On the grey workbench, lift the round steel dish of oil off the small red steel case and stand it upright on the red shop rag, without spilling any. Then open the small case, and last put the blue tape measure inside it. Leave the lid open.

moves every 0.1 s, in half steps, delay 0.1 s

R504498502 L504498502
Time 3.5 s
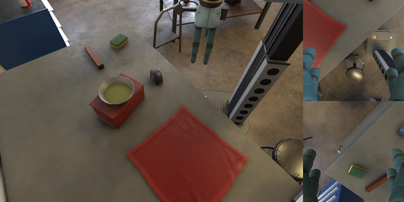C554 R510590466500600500480500402112t519434631i519566631m481566631r481434631e563549520 L536594370500600500520500598112t519566631i519434631m481434631r481566631e604530336

L500500500
L490506495499504503500e491520494
L470516486496508509500e478548488
L443528477492516514500e463576483
L412540477486524519500e440600484
L382548485478532521500e409614494
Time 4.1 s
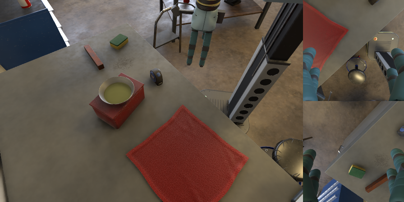C554 R510590466500600500480500402112t519434631i519566631m481566631r481434631e563548520 L532596368497600499523501597112t519566631i519434631m481434631r481566631e602535334

L356546504467540526500e381620514
L336530528453546530500e355614537
L325500552440550533500e344580561
L326462570431550537500e343542581
L341428577426546537500e355506589
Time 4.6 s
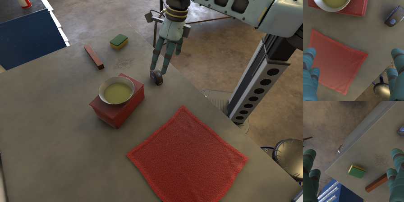C554 R510590466500600500480500402112t519434631i519566631m481566631r481434631e563548520 L505604367481596482545525586112t519566631i519434631m481434631r481566631e581557337

L367408574431538537500e381482585
L403412559442528532500e415478568
L440432540461518525500e448478545
L469458522
hold
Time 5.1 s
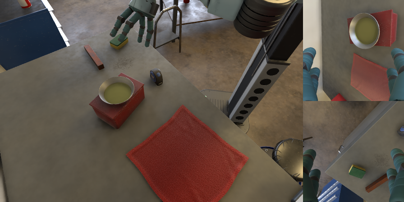C554 R510590466500600500480500402112t519434631i519566631m481566631r481434631e563548520 L480591379455577454553564556112t519566631i519434631m481434631r481566631e560556351

hold
hold
L502498503498500501500
hold
R504502502 L504500502
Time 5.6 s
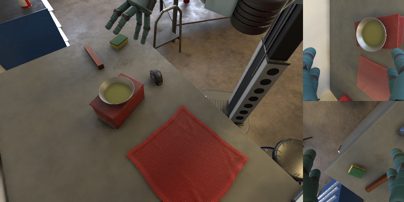C554 R510590466500600500480500402112t519434631i519566631m481566631r481434631e563549520 L478588380452573452552568552112t519566631i519434631m481434631r481566631e558555352

R504510502e500510496 L506508501e498512501
R504524502e500524496 L506522501e498526501
R504540502e500542496 L503540501e497544502
R504556502e500556496 L503556501e498558504
R504570502e499568498 L501570502e497568502
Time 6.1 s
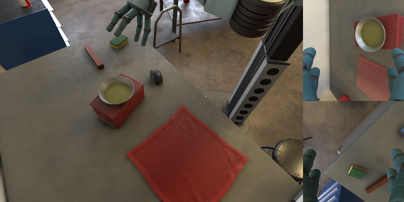C554 R510593466500600500480500402112t519434631i519566631m481566631r481434631e563551520 L478591380452573452552568552112t519566631i519434631m481434631r481566631e558558352

R504572502e499568498 L502572503e498566501
R504568502e499564498 L504566502e498564501
R504558502e500558496 L504558502e498558501
R504558502e500560496 L504558502e498560501
R504558502e500560496 L504556502e497560502
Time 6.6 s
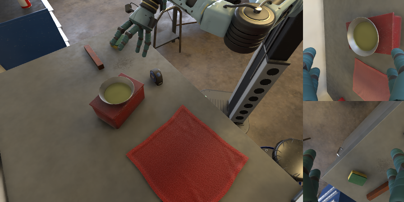C554 R510606466500600500480500402112t519434631i519566631m481566631r481434631e563563520 L478604380452573452552568552112t519566631i519434631m481434631r481566631e558570352

R503560501e500562496 L504558502e497562502
R503554501e500556496 L503552501e497556502
R504550502e500552496 L503548501e497552502
R504552502e501554497 L503552501e497554502
R504552502e500556496 L504552502e497558502
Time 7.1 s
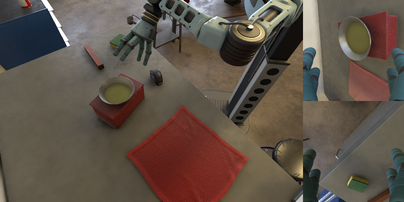C554 R510618466500600500480500402112t519434631i519566631m481566631r481434631e563576520 L478616380452573452552568552112t519566631i519434631m481434631r481566631e558583352

R504546502e500552496 L504546502e497556502
R504532502e498538494 L502532503e497542502
hold
hold
hold
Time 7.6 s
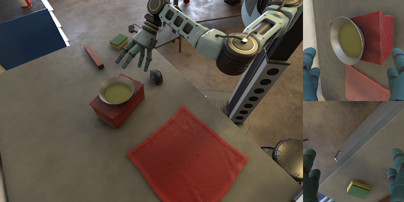C554 R510625466501600500480500402112t519434631i519566631m481566631r481434631e563583520 L478623380452573452552568552112t519566631i519434631m481434631r481566631e558590352

hold
L503498501
R501500502
hold
Lt500488500i500512500m500512500r500488500
L503500501
L503504501t500489500i500511500m500511500r500489500
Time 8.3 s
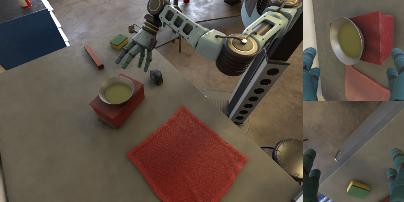C554 R510625466500600500480500402112t519434631i519566631m481566631r481434631e563583520 L478623380452573452552568552111t519563632i519436631m481436631r481564631e558590352

L500508500t500489499i500510499m500510499r500490499
L499512498t500489500i500511500m500511500r500489500
L498516497t500489500i500511500m500511500r500489500
L498518497t500488500i500512500m500512500r500488500
L497520495t500488500i500511500m500511500r500489500
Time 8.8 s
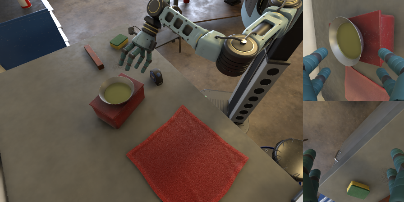C554 R510625466500600500480500402112t519434631i519566631m481566631r481434631e563583520 L477626379452573452552568552071t519542631i519456631m481456631r481544631e558591352

L497520495t500488500i500511500m500511500r500489500
L497518495t500488500i500512500m500512500r500488500
L497518495t500488500i500512500m500512500r500488500
L497518495t500488500i500512500m500512500r500488500
L497520495t500494500i500513500m500513500r500487500
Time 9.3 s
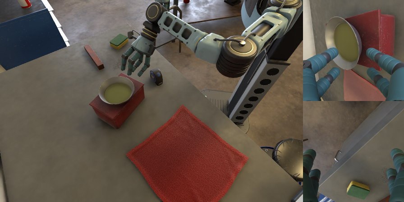C554 R510625466500600500480500402112t519434631i519566631m481566631r481434631e563583520 L476629378452573452552568552038t519525631i519471631m481471631r481529631e559592352

L497520495t500495500i500506500m500506500r500494500
L497520495i500506500m500506500r500494500
L494520494t500495499i500506498m500506498r500494498
L492522491t500489496i500516494m500516494r500484494
L491526489t500499500i500501500m500501500r500499500
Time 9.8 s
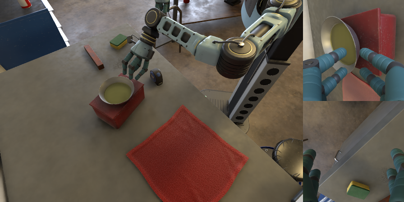C554 R510625466500600500480500402112t519434631i519566631m481566631r481434631e563583520 L475633377452573452552568552017t519516631i519483631m481483631r481517631e559593352

L490526488t500503501
L491524489
L492520491
L494514494
L498508497
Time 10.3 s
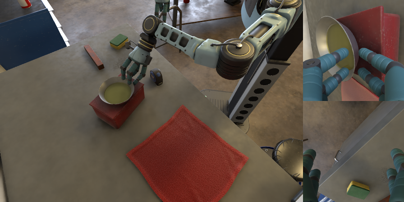C554 R510625466500600500480500402112t519434631i519566631m481566631r481434631e563583520 L473639374452573452552568552015t519516631i519484631m481484631r481516631e558594352

hold
hold
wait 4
L505496504
hold
hold
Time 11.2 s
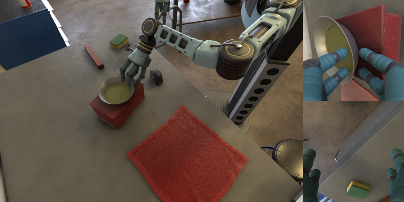C554 R510625466500600500480500402112t519434631i519566631m481566631r481434631e563583520 L472640374452573452552568552015t519516631i519484631m481484631r481516631e559595352

hold
hold
Lt500495500i500505500m500505500r500495500
hold
Lt500495500i500505500m500505500r500495500
Lt500495500i500505500m500505500r500495500
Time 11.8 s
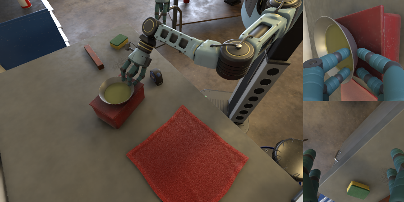C554 R510625466500600500480500402112t519434631i519566631m481566631r481434631e563583520 L472639374452573452552568552008t519512631i519488631m481488631r481512631e559594352

Lt500495500i500505500m500505500r500495500
Lt500495500i500501500m500503500r500495500
Lt500499499i500502499m500502499r500499499
Lt500489494i500519490m500518490r500483491
L503496501t500480487i500534478m500533478r500469479
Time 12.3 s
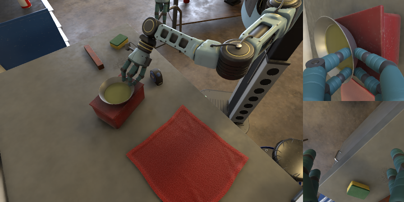C554 R510625466500600500480500402112t519434631i519566631m481566631r481434631e563583520 L472639374452573452552568552000t519507631i519491631m481491631r481508631e559594352

L503494501t500474482i500540468m500540468r500461469
L503488501
L504482502m500538469r500463470
L504474502t499476484
L504466502
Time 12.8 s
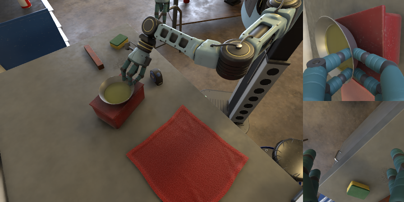C554 R510625466500600500480500402112t519434631i519566631m481566631r481434631e563583520 L472638374452573452552568552000t519505629i519492631m481493630r481506630e559594352

L508458497
L514454491498498501500
L526456481498496501500
L538462471498494501500
L553470457498492501500
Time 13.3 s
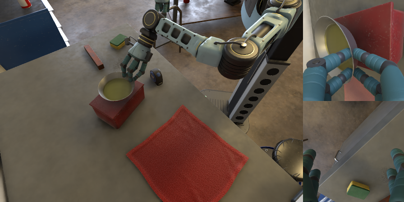C554 R510625466500600500480500402112t519434631i519566631m481566631r481434631e563583520 L474631372452573451551568552000t519505629i519492631m481493630r481506630e560592351

L567480446500490500500
L577490435500490500500
L586500427500488500500
L591510423498488501500
L595520421498486501500
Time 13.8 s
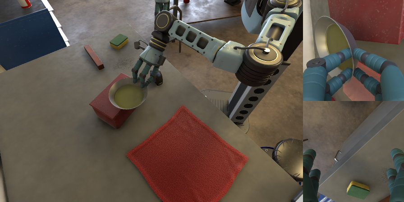C554 R510625466500600500480500402112t519434631i519566631m481566631r481434631e563583520 L487629361455573449548568555000t519505629i519492631m481492630r481506630e570590342

L595530421498486501500t500477485i500539468
L593538422500486500500
L591546423499486498500
L589550427499486498500e587488476
L587554428499488498500e585488482
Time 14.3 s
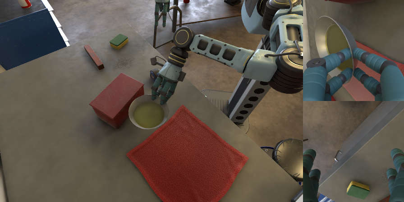C554 R510625466500600500480500402112t519434631i519566631m481566631r481434631e563583520 L504636346460573445543568559000t519505629i519492631m481493630r481506630e588588334

L587554428500488500500e582490488
L588556426500488500500
L589556427500486500500
L587554428500488500500
L581550434500488500500
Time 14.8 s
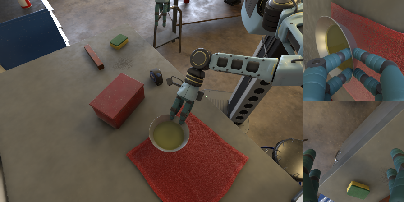C554 R510625466500600500480500402112t519434631i519566631m481566631r481434631e563583520 L520647331464573442538568563000t519505629i519492631m481493630r481506630e605585332

L571544443500490500500
L560536453498492501500
L546526464497494499500
L533518474
L523510483
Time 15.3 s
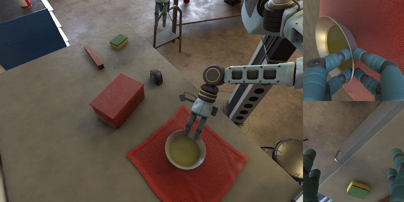C554 R510625466500600500480500402112t519434631i519566631m481566631r481434631e563583520 L532655321468573440535568565000t519505629i519492631m481493630r481506630e615582332

L515504493500498500500t499477486i500539467m500539468
hold
hold
hold
hold
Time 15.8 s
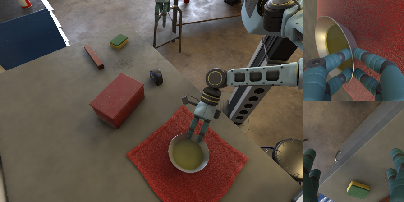C554 R510625466500600500480500402112t519434631i519566631m481566631r481434631e563583520 L534656319468574440534568565000t519505629i519492631m481493630r481506630e617581333

hold
L501498502498500501500
hold
hold
hold
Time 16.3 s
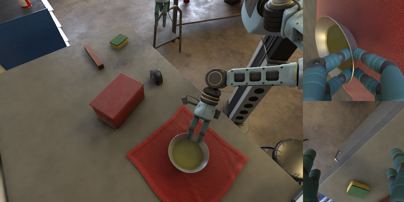C554 R510625466500600500480500402112t519434631i519566631m481566631r481434631e563583520 L534656319468573440534568565000t519505629i519492631m481493630r481506630e617581333

L504496502
hold
hold
hold
hold
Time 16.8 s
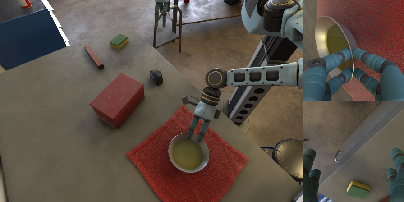C554 R510625466500600500480500402112t519434631i519566631m481566631r481434631e563583520 L534656319468573440534568565000t519505629i519492631m481493630r481506630e617581333

hold
hold
hold
hold
hold
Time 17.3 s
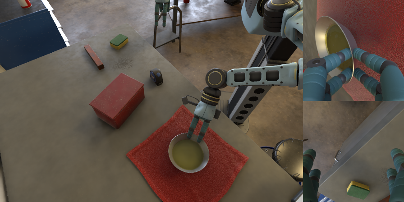C554 R510625466500600500480500402112t519434631i519566631m481566631r481434631e563583520 L534656319468573440534568565000t519505629i519492631m481493630r481506630e617581333

hold
L503500501t499478487i501539467m501539468r501463470
L503506501
L503516501
L502522503e485512498
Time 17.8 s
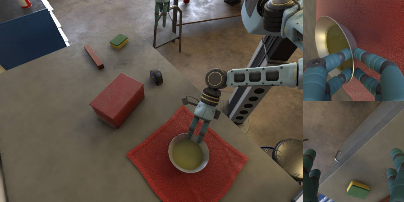C554 R510625466500600500480500402112t519434631i519566631m481566631r481434631e563583520 L534657319469573440534568565000t519505629i519492630m481493630r481506630e616581332

L502526503e486510497
L502524503e485512498
L501520502
L503512501
hold
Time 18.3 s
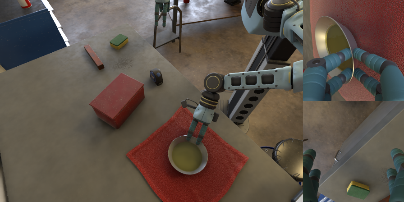C554 R510625466500600500480500402112t519434631i519566631m481566631r481434631e563584520 L534662319468573440534568565000t519505629i519492630m481493630r481506630e614583332

hold
hold
hold
hold
L502498503
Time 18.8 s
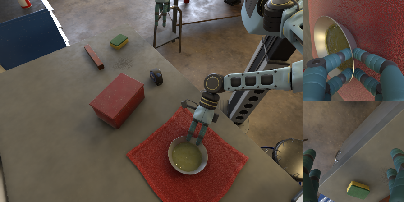C554 R510625466500600500480500402112t519434631i519566631m481566631r481434631e563584520 L534662319468573440534568565000t519505629i519492630m481493630r481506630e614583332

Lt499484491i501530479m501530480r501472481
Lt500495498i500510496m500510496r500491496
Lt500501500i500499500m500499500r500501500
L503498501t500503500i500497500m500497500r500503500
Lt500504500i500496500m500496500r500504500
